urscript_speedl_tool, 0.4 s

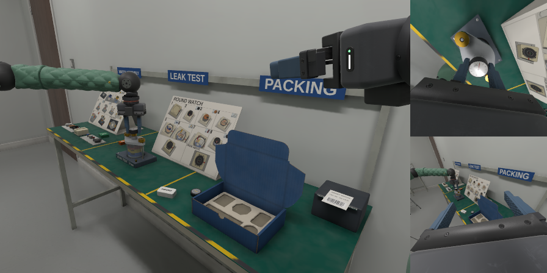R 148 1 309, -19 11 98, 97 -15 21, 110. L -312 300 988, 0 100 0, 100 0 0, 41. Base. Camera 438, 0 31 95, 100 -1 0

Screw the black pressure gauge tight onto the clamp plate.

speedl(in_tool([0.000, 0.000, 0.000, 0.00, 0.00, 0.00]), a=5) # right
rq_move(0) # right
speedl(in_tool([0.000, 0.000, 0.000, 0.00, 0.01, 2.01]), a=5) # left
rq_move(187) # left
set_base([0.000, 0.000, 0.000])
